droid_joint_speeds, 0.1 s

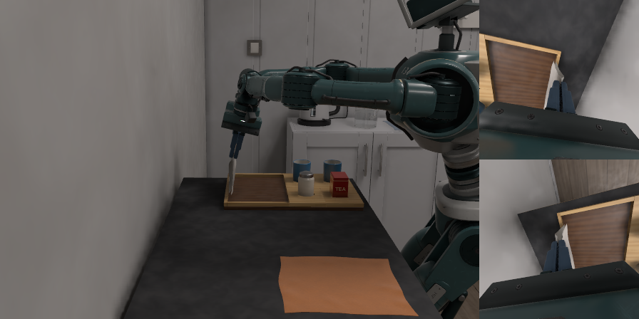R joints 89 20 -90 54 -94 76 -72, 654 -151 154, 22 7 -97, -94 -27 -23, 2. L joints 94 13 -97 69 -98 81 -17, 591 60 160, 23 6 -97, 93 27 24, 2. Torso joints 392. Base. Camera 120 1511 543, 29 -92 -25, -95 -30 0

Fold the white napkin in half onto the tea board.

[0.00, 0.00, 0.00, 0.00, 0.00, 0.00, 0.00, 1.00, 0.00, 0.00, 0.00, 0.00, 0.00, 0.00, 0.00, 0.95, 0.000, 0.000, 0.000, 0.00]
